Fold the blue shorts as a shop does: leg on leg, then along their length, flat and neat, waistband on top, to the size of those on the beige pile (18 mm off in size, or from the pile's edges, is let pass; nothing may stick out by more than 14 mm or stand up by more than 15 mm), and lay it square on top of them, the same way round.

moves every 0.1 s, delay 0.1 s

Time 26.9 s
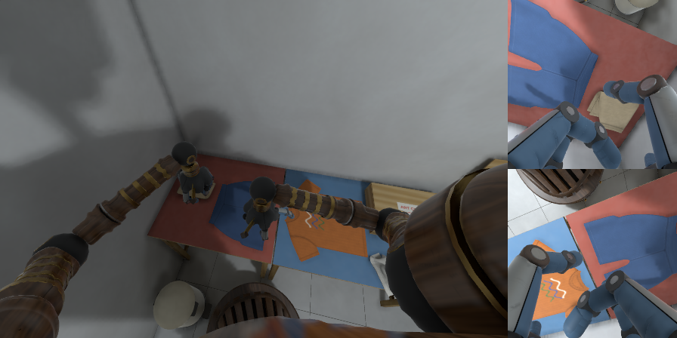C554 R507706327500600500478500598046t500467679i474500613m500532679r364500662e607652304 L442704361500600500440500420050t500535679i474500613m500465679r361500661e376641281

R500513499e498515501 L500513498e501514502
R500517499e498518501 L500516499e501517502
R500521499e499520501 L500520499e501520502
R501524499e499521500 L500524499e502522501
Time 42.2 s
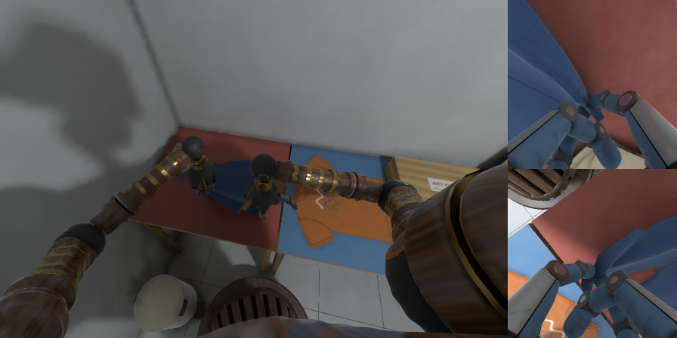C554 R508693339500600497498503600002t500492677i474500613m502514679r364500662e610637323 L445705370496600497462496408003t500510679i474500613m501487679r361500661e384641289

R505481528498506501500e505475518 L503489512500494502500
R506484529499506500500e506471519 L503491512500495502500
R507486531499507500500e504475516 L503492513500495502500
R507488532499507500500e501485510 L502494514500495501500
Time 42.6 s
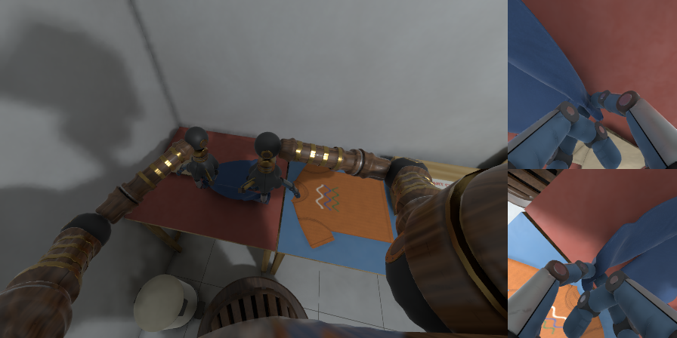C555 R511685351500600495508505600002t500492677i474500613m502513679r364500662e612623333 L446701375494600496470494405003t500510679i474500613m501487679r361500661e387638295

R507492531499507500500e499493506 L503496514500495501500
R506495530500506500500e498494506 L503496513500495501500
R506497527500505500500 L502497511500496501500
R505498521500504500500 L501498509501497501500
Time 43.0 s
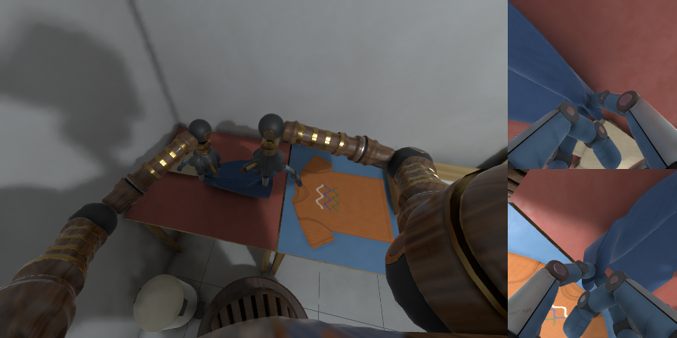C555 R514681366499600493519507598002t500492677i474500613m502513679r364500662e612618336 L448699381493600494478493403003t500510679i474500613m501488679r361500661e391635301

R502499511500503500500 L501499504501498501500
hold
L500499499
hold
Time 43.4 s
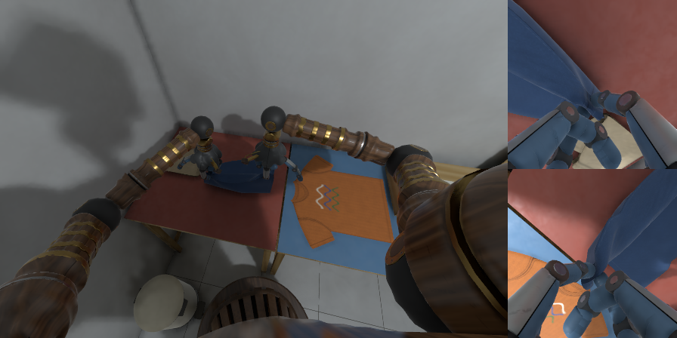C555 R515681372498600492523508597002t500492677i474500613m502513679r364500662e612617337 L448699384491599494481493402003t500510679i474500613m501488679r361500661e393634303

hold
hold
L498500499
hold
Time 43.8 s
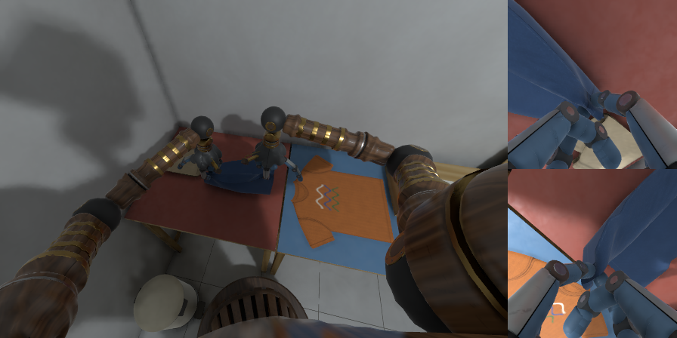C555 R515681372498600492523508597002t500492677i474500613m502513679r364500662e612617337 L448699384491599495481493402003t500510679i474500613m501488679r361500661e393634303

hold
hold
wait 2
R502500510500502499500 L500500504500498501500
R504502521500504499500 L501501509500496501500
